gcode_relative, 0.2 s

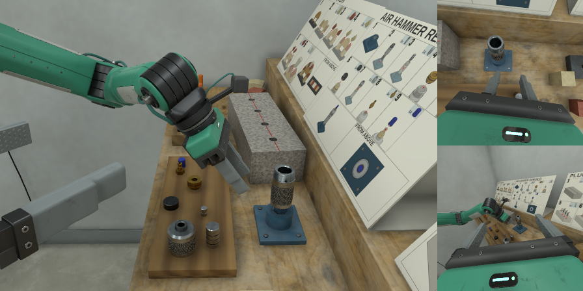R 470 -142 352, 58 81 -7, 81 -59 0, 110. L 649 136 143, 57 -8 -82, -14 -99 0, 44. Base. Camera 587 -391 498, 4 88 -48, 100 -3 1

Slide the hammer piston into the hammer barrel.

T2 G91 G1 X-29.7 Y-18.2 Z-13.8 A0.1 B-0.2 C-8.1 S43.6
